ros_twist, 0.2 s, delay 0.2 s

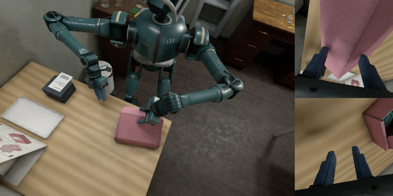R 390 -240 901, 46 29 -84, 29 84 45, 30. L 479 -20 966, -5 -50 -86, 100 -1 -5, 56. Base. Camera 770 -29 1632, -51 3 -86, -13 98 12

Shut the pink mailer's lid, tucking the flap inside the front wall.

right_twist: {linear: {x: -0.143, y: -0.199, z: 0.014}, angular: {x: 1.10, y: 0.19, z: -0.42}}
right_gripper: {position: 0.030}
left_twist: {linear: {x: -0.023, y: 0.000, z: -0.043}, angular: {x: -0.01, y: -0.48, z: 0.00}}
left_gripper: {position: 0.052}
cmd_vel: {linear: {x: 0.000, y: 0.000}, angular: {z: 0.00}}
